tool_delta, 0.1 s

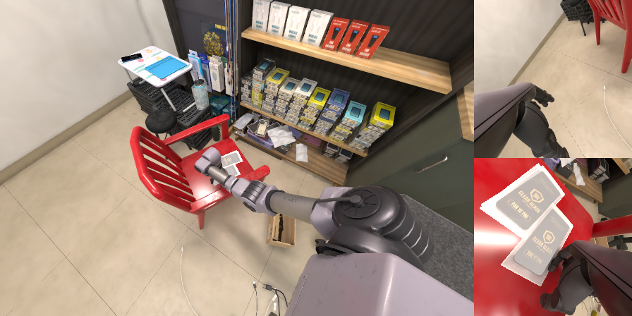R -119 869 365, -40 82 -40, 84 51 20, 25, tips 15 19 124, 23 73 125, 5 44 74, -11 40 66, -27 38 60. L -322 681 -243, -1 97 -23, 78 -13 -61, 96, tips 15 12 123, 26 -105 124, 5 -106 125, -16 -106 122, -40 -102 103. Base. Head -54 59. Camera 1208, 0 85 52, 100 0 0

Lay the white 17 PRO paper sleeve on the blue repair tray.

R484504505500495500502t500500500i500503501m500500500r500500500l500500499 L499501500 B500500500
